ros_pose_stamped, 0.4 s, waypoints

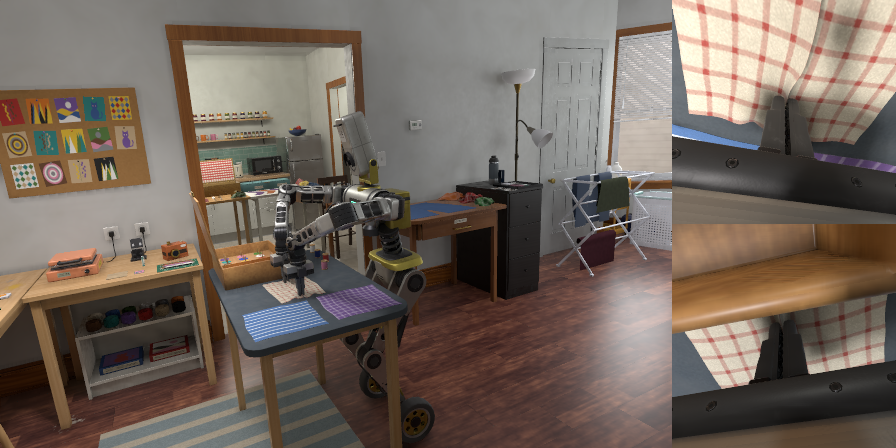R 440 -55 815, 0 0 -100, -100 -8 0, 2. L 426 121 815, 0 0 -100, -100 -8 0, 2. Base. Camera 817 1611 1416, -35 -91 -21, -93 37 -7
right_pose: {position: {x: 0.4403, y: -0.0554, z: 0.8147}, orientation: {x: 0.734, y: -0.680, z: 0.002, w: 0.001}}
right_gripper: {position: 0.0019}
left_pose: {position: {x: 0.4256, y: 0.1209, z: 0.8146}, orientation: {x: 0.733, y: -0.680, z: -0.001, w: 0.000}}
left_gripper: {position: 0.0019}
base: {forward: 0.0000, left: 0.0000, turn_left: 0.000}

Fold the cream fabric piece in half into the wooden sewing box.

right_pose: {position: {x: 0.4407, y: -0.0545, z: 0.8668}, orientation: {x: 0.733, y: -0.681, z: 0.003, w: 0.000}}
right_gripper: {position: 0.0000}
left_pose: {position: {x: 0.4266, y: 0.1215, z: 0.8654}, orientation: {x: 0.734, y: -0.679, z: -0.002, w: 0.000}}
left_gripper: {position: 0.0006}
base: {forward: 0.0001, left: 0.0000, turn_left: 0.000}
